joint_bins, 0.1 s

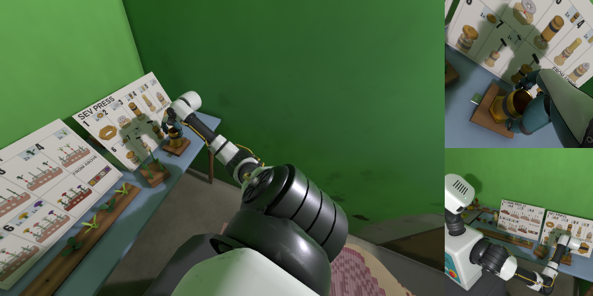R joints 26 35 90 40 -77 -8, 555 -410 97, -1 -1 -100, 99 15 -1, 59, tips 15 10 124, 24 84 125, 6 84 125, -10 40 66, -22 39 59. Torso joints 324. Base. Head -56 47. Camera 69 -54 644, 34 -57 -75, -83 -56 5

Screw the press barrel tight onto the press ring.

142 128 108 148 113 82 157 128 128 128 128 128 128 128 128 128 128 128 128 128 128 128 128 128 128 128 128 128
